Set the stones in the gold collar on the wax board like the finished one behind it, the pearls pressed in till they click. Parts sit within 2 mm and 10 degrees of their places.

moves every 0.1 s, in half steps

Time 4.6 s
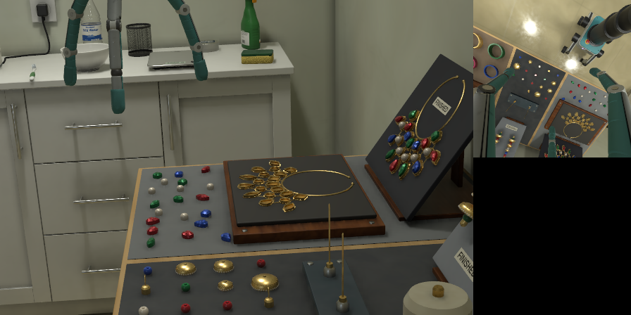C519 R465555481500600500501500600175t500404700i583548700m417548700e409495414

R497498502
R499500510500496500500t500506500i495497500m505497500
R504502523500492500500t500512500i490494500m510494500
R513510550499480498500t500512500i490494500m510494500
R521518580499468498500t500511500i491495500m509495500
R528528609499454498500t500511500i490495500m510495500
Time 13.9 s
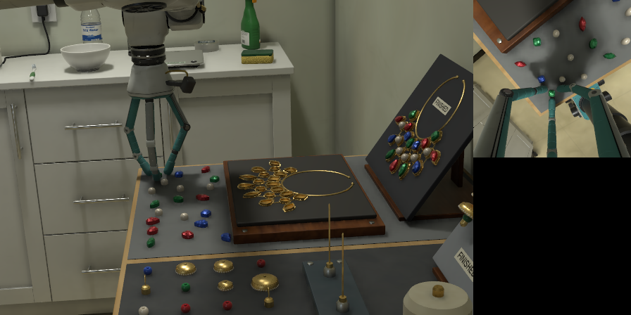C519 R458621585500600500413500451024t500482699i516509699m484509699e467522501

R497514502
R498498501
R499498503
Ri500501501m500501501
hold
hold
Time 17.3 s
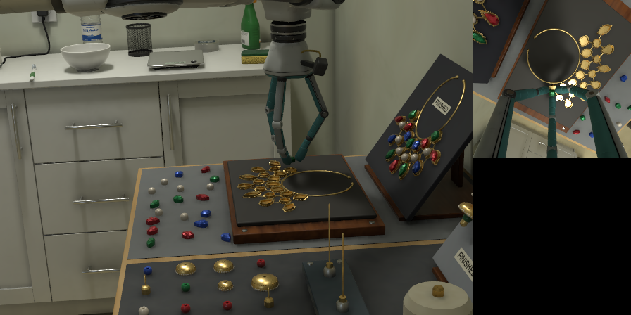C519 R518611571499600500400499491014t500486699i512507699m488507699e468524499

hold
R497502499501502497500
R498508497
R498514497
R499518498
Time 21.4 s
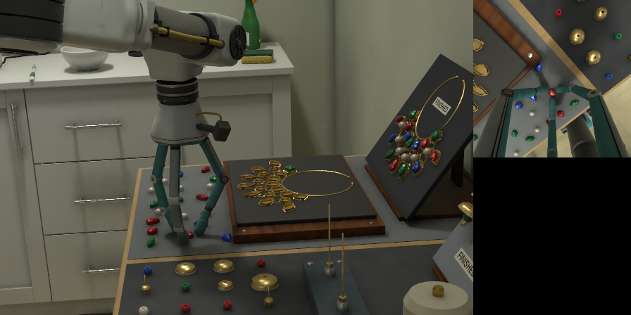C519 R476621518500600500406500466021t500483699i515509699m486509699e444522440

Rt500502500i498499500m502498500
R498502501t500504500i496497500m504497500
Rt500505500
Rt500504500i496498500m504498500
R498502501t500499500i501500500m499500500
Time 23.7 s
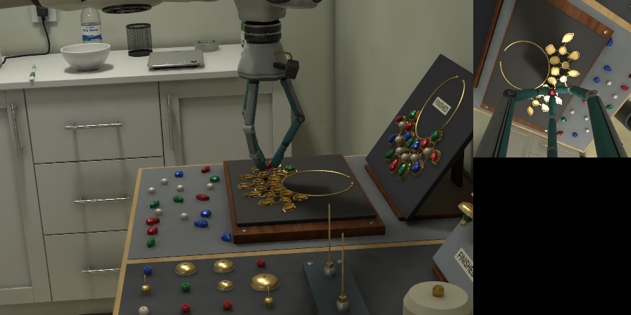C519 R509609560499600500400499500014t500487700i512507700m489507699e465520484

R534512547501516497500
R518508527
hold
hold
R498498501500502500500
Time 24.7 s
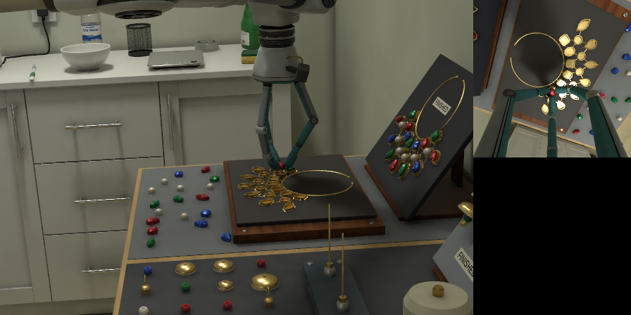C519 R513612566500600500400500505014t500487699i512507699m489507700e467523492

R497518502
R498510501499498498500
hold
Ri499500500
R498500501500500500500
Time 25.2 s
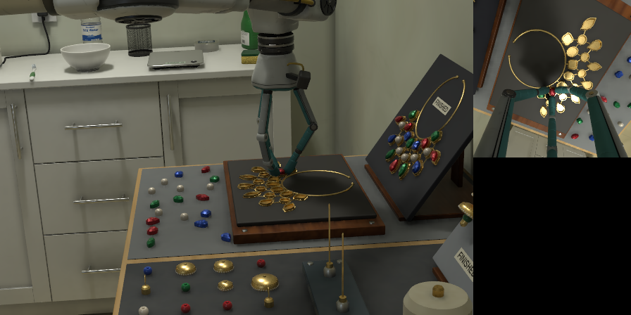C519 R513614566500600500400500502014t500487699i511507699m488507700e467524492

hold
hold
R498498501t500501500m501500500
R497496502t500499500i501500500m499500500
R497490502t500498500i502501500m499501500
R496482500t500497500m498501500
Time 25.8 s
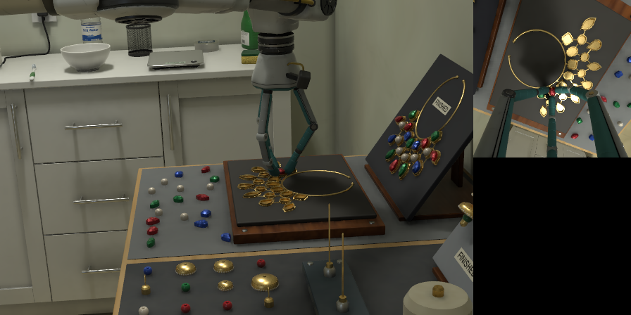C519 R513614566500600500400500502015t500486699i512507699m488507700e467524492

R490472494i502501500m498502500
R479464484500498500500m498501500
R456468463500496500500i501501500
R432476442500494500500
R409490423500492500500t500499500i501500500e473476398
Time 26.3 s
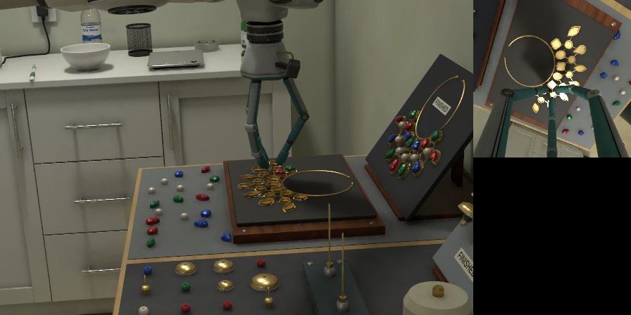C519 R509609562500600500400500501020t500484699i514508699m485508700e465519483

R397498414500490500500
R393514411498490501500
R398528416499490503500
R418536430499490503500
R439532450499490503500
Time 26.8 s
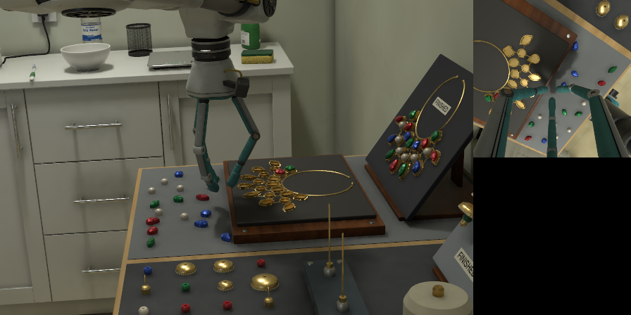C519 R488611544501600500400501494021t500483699i515508699m485508700e457517461

R463522473
R482514489
hold
hold
hold
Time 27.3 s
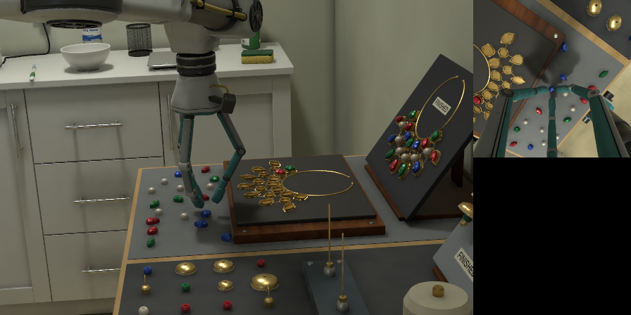C519 R482616538500600500401500490021t500483699i515508699m485508700e456519457

hold
R499514503
R499528503500502500500
R499534503
R499526503
R499514503
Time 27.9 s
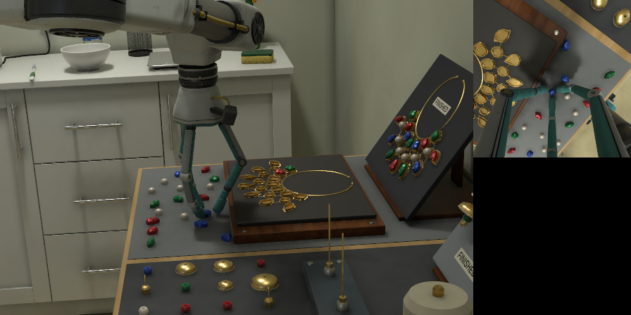C519 R482621539500600500400500491021t500483699i515508699m485508700e456522458

hold
R498502501
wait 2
Rt500504500i496498500m504498500
hold
Rt500504500
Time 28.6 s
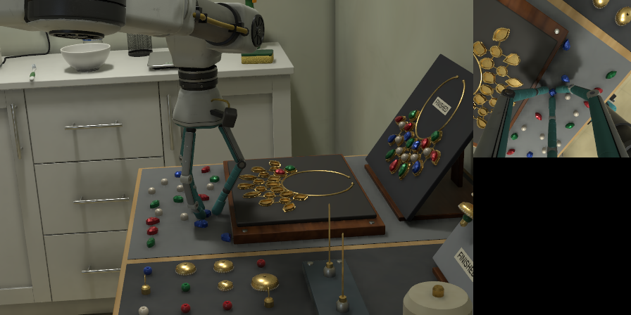C519 R482621539500600500400500491017t500485699i513507699m487508699e457522458

Rt500504500i496498500m504498500
Rt500501500i499499500m501499500
hold
R498500501
R498498501
R498492501
R498482501
R506468506
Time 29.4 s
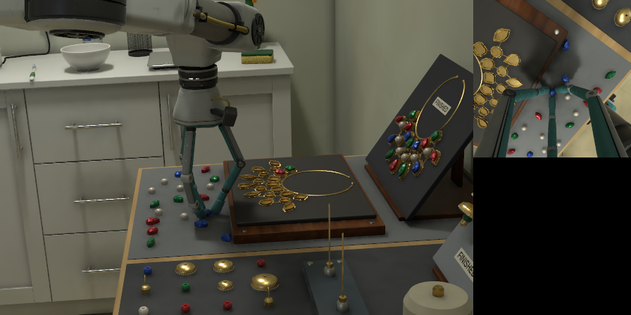C519 R482620539500600500400500491015t500486700i512507700m488507700e456522458

R515456514500498500500e501478506
R533448529500494500500e510474525
R553442543500492500500
R569448555500492500500
R577464562499492498500
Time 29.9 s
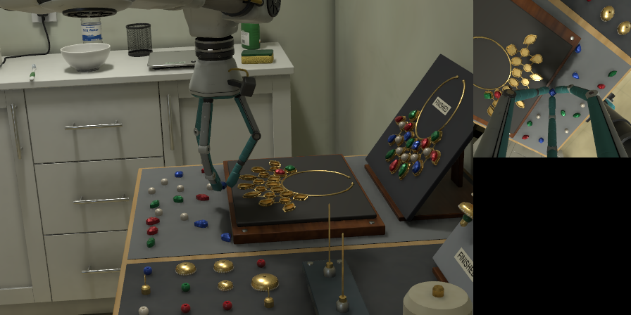C519 R489611543500600500401500488015t500486700i512507700m488507700e459517464

R579484565499492498500i498500499
R579498565499492498500
R573504559502492499500
R564510551502492499500i499499500m502499499
R546512536501492497500
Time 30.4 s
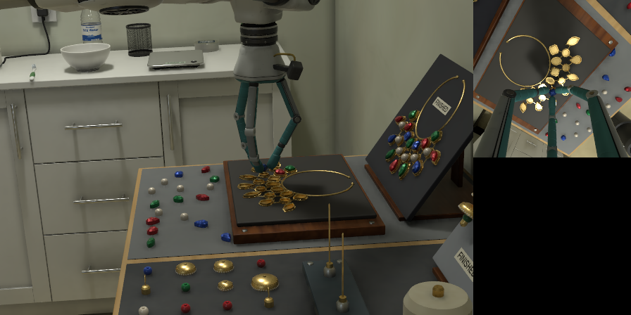C519 R506609557499600500402499482015t500486700i512507699m488507700e465520481

R526510522m502500499
R510504510
hold
Rm501499500
hold
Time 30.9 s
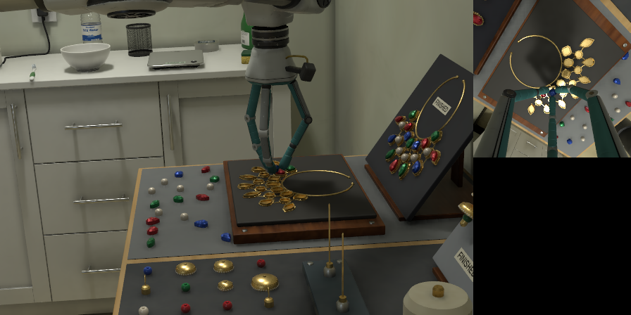C519 R511611560500600500402500479015t500486700i512507700m489507699e466521485

hold
R497508502
R495516503500498500500
R495522503
R498518504
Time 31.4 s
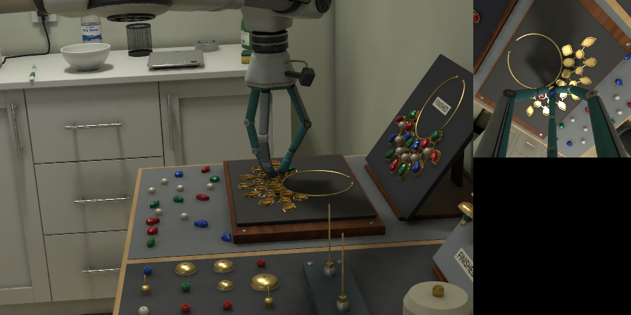C519 R511613560500600500402500478015t500486700i512507700m488507699e466522485

R499510503500500500500
hold
R498500501
hold
hold
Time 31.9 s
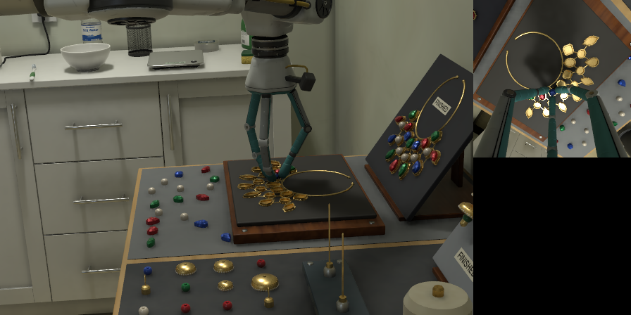C519 R511614560500600500402500478015t500486700i512507699m488507699e466523485

R497498502i499500500m501500500
R497496502i501500500m500501500
R498490501t500499500i501501500m499501500
R497482502t500498500i502501500m498501500
R488470500t500497500i502501500m498501500
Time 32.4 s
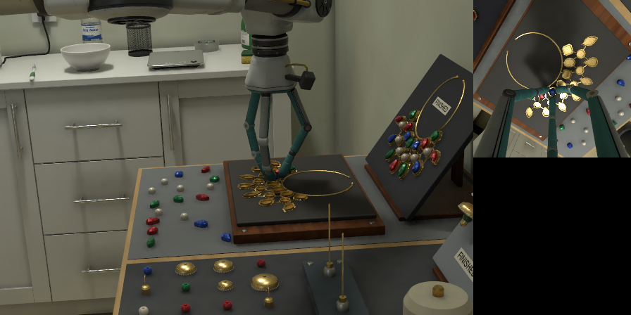C519 R511614560500600500402500478016t500486700i513507699m488508700e466523485

R474464499i502501500m498501500
R447468496
R417478492m499500500
R390490490e485480451
R377500488e485480453
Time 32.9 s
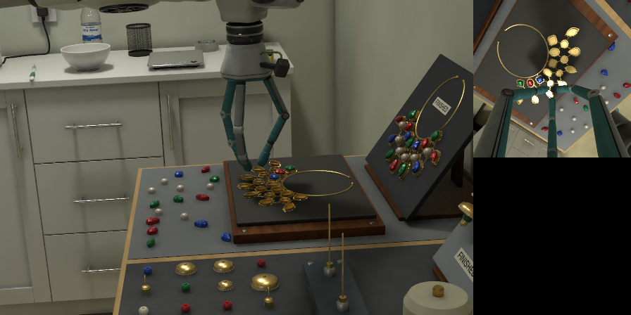C519 R499608559501600500402501478021t500483700i515509699m485509700e464518478

R370516487
R375528487
R387534489
R410532492499502503500
R440522496
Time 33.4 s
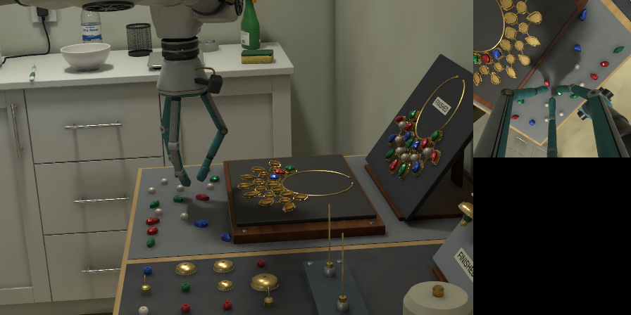C519 R474614556501600500402501478021t500483700i515509700m485509700e462517471

R468514500
hold
hold
R498498501
hold
hold
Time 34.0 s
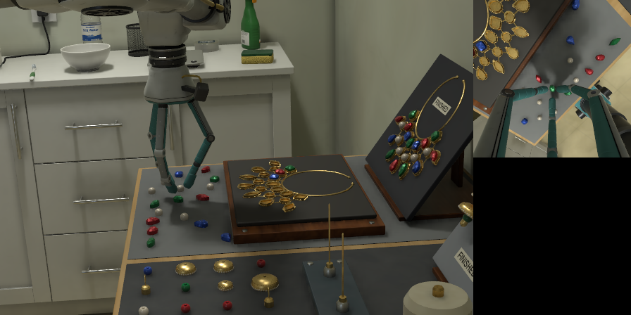C519 R470615556500600500402500479021t500483700i515509700m485509700e462518471

R498514501500498500500
R498530501
R498536501
R498528501
R499514503
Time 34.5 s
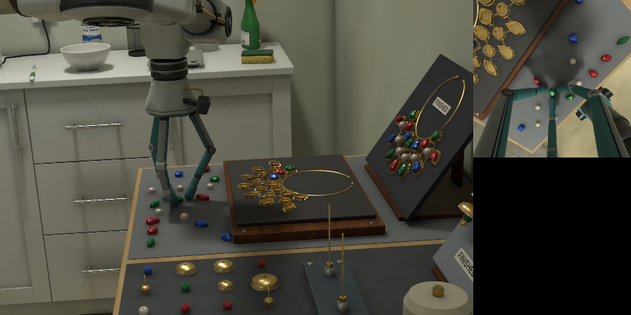C519 R470621555500600500402500478021t500483700i515508699m485509699e462521471

hold
hold
Rt500503500i498499500m502498500
Rt500505500i496498500m504497500
hold
Rt500505500i496498500m504498500
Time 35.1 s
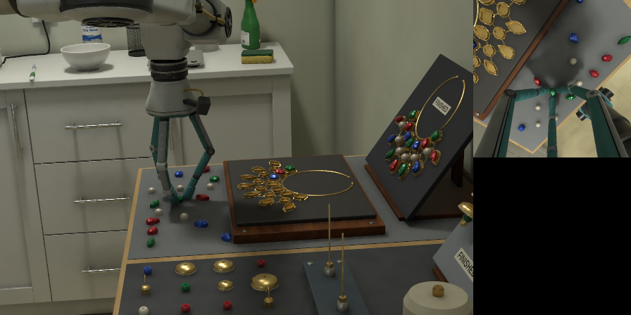C519 R470621556500600500402500478015t500487699i513507699m488507699e462521471

Rt500501500i496498500m499500500
Ri499499499m501499499
hold
R497500502m502499500
R497496502i499499500
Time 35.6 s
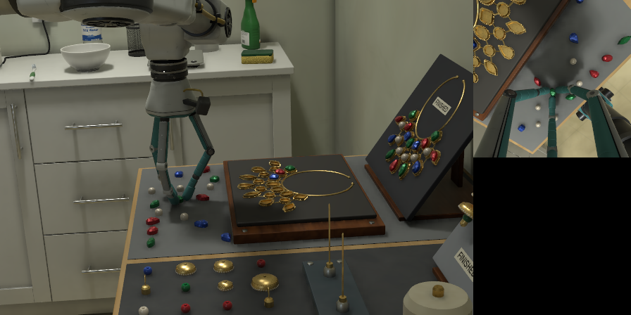C519 R470621555500600500402500478014t500488699i512507699m489507699e462521471

R500486500
R507476500500496500500
R532462500500486500500t500501499
R560452500500474500500
R596444498500462500500e498480501
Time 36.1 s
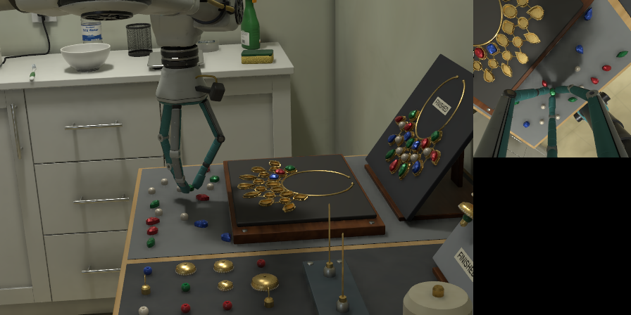C519 R474616555500600500404500472014t500487699i512507699m489507700e462519471

R618442497500452500500t500501500
R631458496499448498500
R634478497499446498500
R618500497499448498500
R596510498499452498500
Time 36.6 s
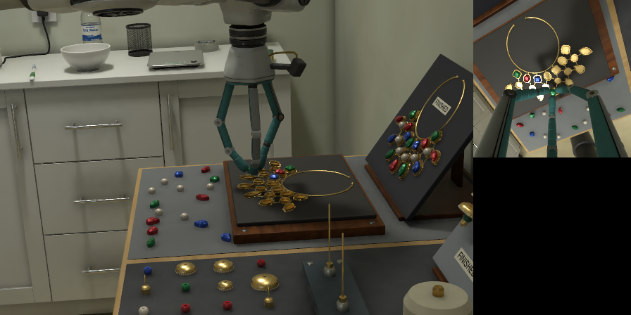C519 R504609554499600500423499436014t500487699i512507699m489507700e463519476

R559512498501466497500
R532508500501478497500
hold
hold
hold
hold
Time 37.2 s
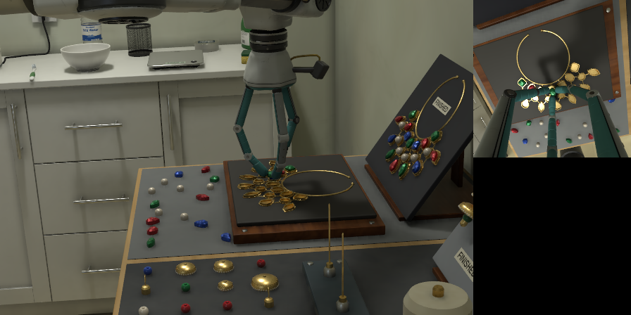C519 R510611554500600500432500426014t500487699i512507699m489507700e464522479

R497506502
R498516504
R498522504
R499518503
R498510501
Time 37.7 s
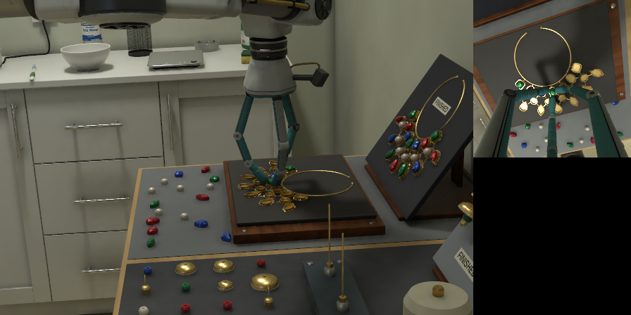C519 R510614554500600500432500427014t500487699i512507699m489507700e465523479

hold
Ri499500500
hold
Rm502499499
Rm501499499
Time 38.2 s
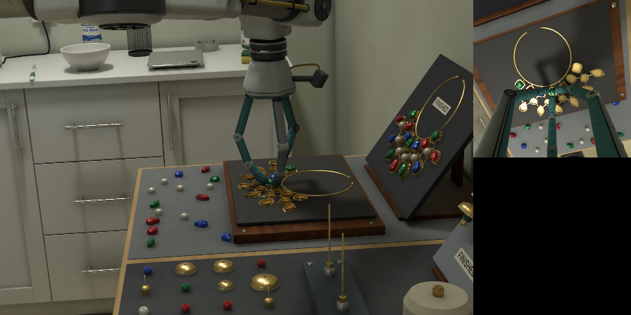C519 R510614554500600500432500427013t500487699i512507699m489507699e465524479

R498498501t500501500m501500500
R498496501t500499500i501500500m499500500
R498490501t500498500i502501500m499501500
R497482502t500498500m498501500
R489470509
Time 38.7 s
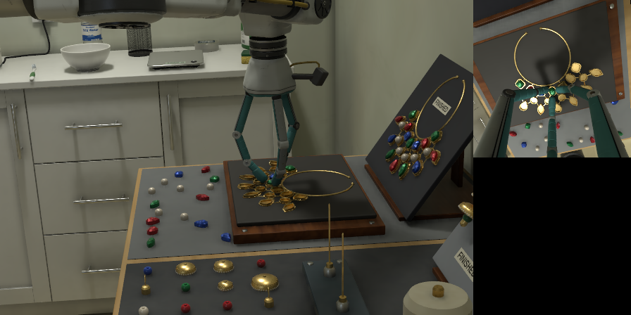C519 R510613554500600500432500427017t500486699i513508699m487507699e465523479

R478464517t500499500
R455466535500498500500
R433474552500496500500t500499500
R413484569498494501500e504482528
R402492578498492501500e507484540
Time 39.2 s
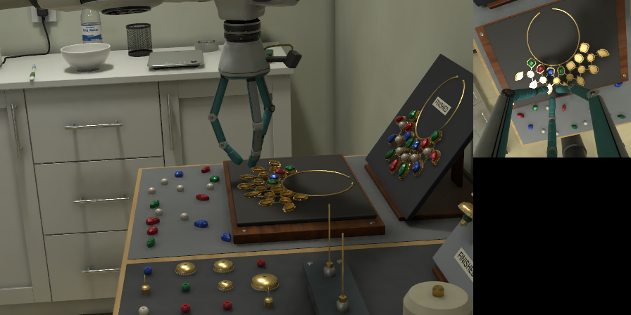C519 R500608561500600500433500425019t500484699i514508699m486508700e465519481

R397500582500492500500
R395508582500494500500
R396520581500494500500
R398532580500494500500
R411536570501492502500
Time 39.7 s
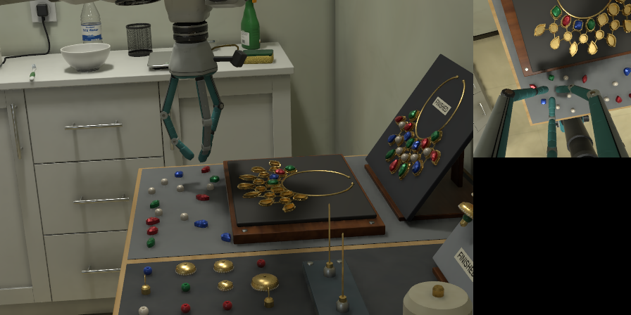C519 R478610579501600500437500422019t500484699i514508699m486508700e467518493

R426532556
R454522536500496500500
R474514519500498500500
R489506509
hold
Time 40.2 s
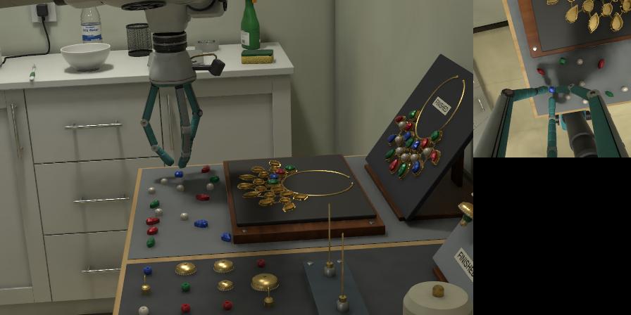C519 R468615586500600500440500420019t500484699i514508699m486508700e467521500

hold
R498498501
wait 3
R498514501t500498500i501501500m498501500
R498530501
R498536501t500499500i501501500m499501500
